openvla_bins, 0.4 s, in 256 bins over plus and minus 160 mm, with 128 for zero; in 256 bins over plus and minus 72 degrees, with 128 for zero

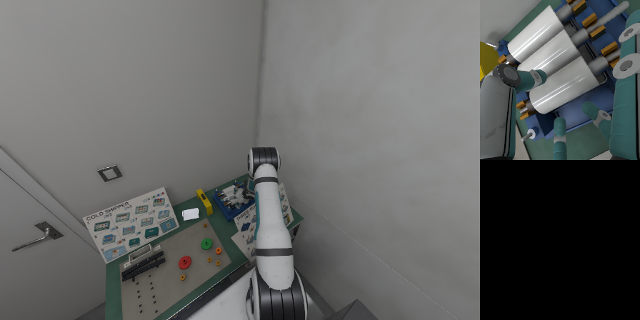R -17 271 1128, -36 36 86, 44 88 -19, 64, tips 0 -40 147, 106 -35 135, 24 32 147, -24 33 146, -111 -36 131. Base. Camera 1033, 0 -80 -60

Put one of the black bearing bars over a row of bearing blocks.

102 119 95 132 111 117 112 128 128 128 128 128 128 128 128 128 128 128 128 127 128 127 128 128 128
